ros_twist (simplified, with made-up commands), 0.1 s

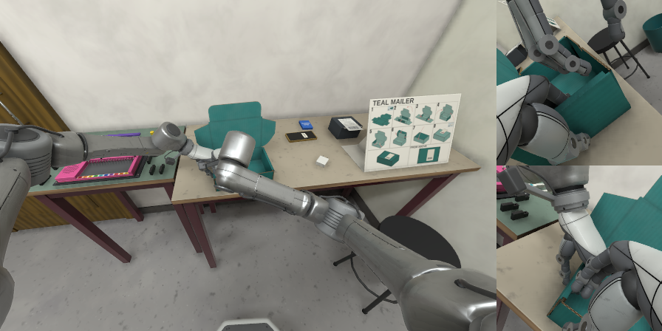R 584 81 954, 0 12 -99, 95 30 4, 40, tips 14 22 134, 25 78 135, 7 78 135, -11 79 131. L 664 122 880, 1 -9 -100, -9 99 -9, 3, tips 19 -51 132, 24 -71 134, 7 -70 133, -11 -69 130. Base. Camera 139 -3 1422, 73 -3 -69, -5 -100 0

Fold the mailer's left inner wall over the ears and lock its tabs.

right_twist: {linear: {x: -0.005, y: 0.002, z: -0.074}, angular: {x: 0.00, y: 0.00, z: 0.00}}
right_gripper: {position: 0.040}
right_thumb: {thumb_x: 0.000, thumb_y: 0.000, thumb_z: 0.000}
right_index: {index_x: 0.000, index_y: 0.000, index_z: 0.000}
right_middle: {middle_x: 0.000, middle_y: 0.000, middle_z: 0.000}
right_ring: {ring_x: 0.000, ring_y: 0.000, ring_z: 0.000}
left_twist: {linear: {x: 0.000, y: 0.000, z: 0.000}, angular: {x: 0.00, y: 0.00, z: 0.00}}
left_gripper: {position: 0.000}
left_thumb: {thumb_x: 0.000, thumb_y: 0.000, thumb_z: 0.000}
left_index: {index_x: 0.000, index_y: 0.000, index_z: 0.000}
left_middle: {middle_x: 0.000, middle_y: 0.000, middle_z: 0.000}
left_ring: {ring_x: 0.000, ring_y: 0.000, ring_z: 0.000}
cmd_vel: {linear: {x: 0.000, y: 0.000}, angular: {z: 0.00}}
